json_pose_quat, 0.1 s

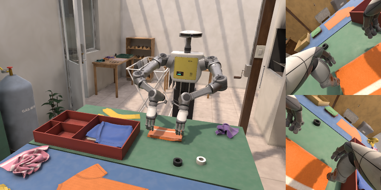R 797 -143 883, -9 0 -100, 100 0 -9, 49, tips 13 18 134, 25 83 136, 7 84 135, -11 84 131. L 794 46 884, -9 0 -100, -100 0 9, 50, tips 13 -18 134, 25 -84 136, 7 -84 136, -11 -84 132. Base. Camera 2061 149 1595, -90 -26 -34, -29 96 2
{"right": {"position": [0.797, -0.143, 0.883], "rotation": [0.030, -0.707, -0.706, 0.033], "gripper": 0.049, "thumb": [0.013, 0.018, 0.134], "index": [0.025, 0.083, 0.136], "middle": [0.007, 0.084, 0.135], "ring": [-0.011, 0.084, 0.131]}, "left": {"position": [0.794, 0.046, 0.884], "rotation": [0.032, 0.706, -0.706, -0.031], "gripper": 0.050, "thumb": [0.013, -0.018, 0.134], "index": [0.025, -0.084, 0.136], "middle": [0.007, -0.084, 0.136], "ring": [-0.011, -0.084, 0.132]}, "base": [0.000, 0.000, 0.000]}

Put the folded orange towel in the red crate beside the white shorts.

{"right": {"position": [0.797, -0.143, 0.881]}, "left": {"position": [0.794, 0.046, 0.882], "thumb": [0.013, -0.019, 0.134], "ring": [-0.011, -0.085, 0.132]}}
